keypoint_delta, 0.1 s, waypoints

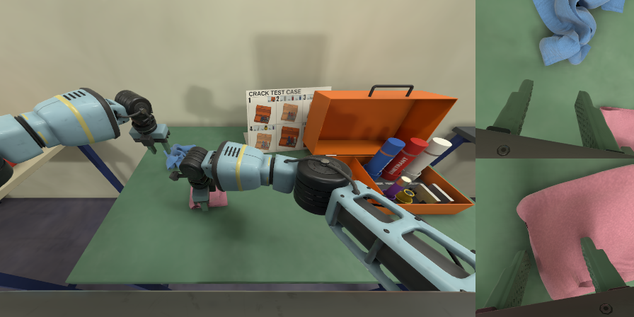R -120 523 318, -2 100 5, -9 -5 99, 56. L -303 414 472, -1 99 17, 100 1 -1, 47. Base. Head 0 44. Camera 548, 0 70 72, 100 0 0

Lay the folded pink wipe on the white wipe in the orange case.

R500513500 L501500500499500499499500499 B500500500 E500500
